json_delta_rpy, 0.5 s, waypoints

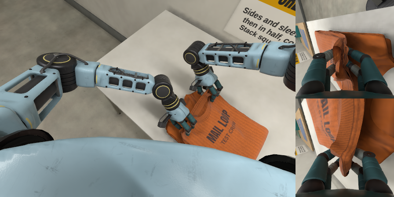R 398 -258 916, -42 -56 -72, 43 57 -70, 2, tips 20 -8 132, 19 10 132, -19 6 131, -19 -9 133. L 242 -142 916, -41 -56 -72, 43 58 -69, 2, tips 18 3 131, 19 -14 133, -19 -12 133, -19 5 131. Base. Head 6 66. Camera 113 5 1469, 40 4 -91, 10 -99 0

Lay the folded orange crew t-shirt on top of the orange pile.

{"right": {"position": {"x": 2.3, "y": 2.3, "z": -0.7}, "grip": 0.00, "thumb": {"thumb_x": -0.8, "thumb_y": 25.0, "thumb_z": -14.3}, "index": {"index_x": 0.0, "index_y": -33.5, "index_z": -21.1}, "middle": {"middle_x": 0.0, "middle_y": -31.1, "middle_z": -21.7}, "ring": {"ring_x": 0.0, "ring_y": 34.9, "ring_z": -23.2}}, "left": {"position": {"x": 1.4, "y": 1.5, "z": -0.2}, "rotation": {"roll": -0.3, "pitch": 0.0, "yaw": 0.0}, "grip": 0.00, "thumb": {"thumb_x": 0.6, "thumb_y": -20.5, "thumb_z": -12.0}, "index": {"index_x": 0.0, "index_y": 36.0, "index_z": -21.6}, "middle": {"middle_x": 0.0, "middle_y": 34.9, "middle_z": -22.9}, "ring": {"ring_x": 0.0, "ring_y": -29.8, "ring_z": -19.9}}, "base": {"forward": 0.1, "left": 0.1, "turn_left": 0.0}, "head": {"pan": 0.0, "tilt": -0.1}}
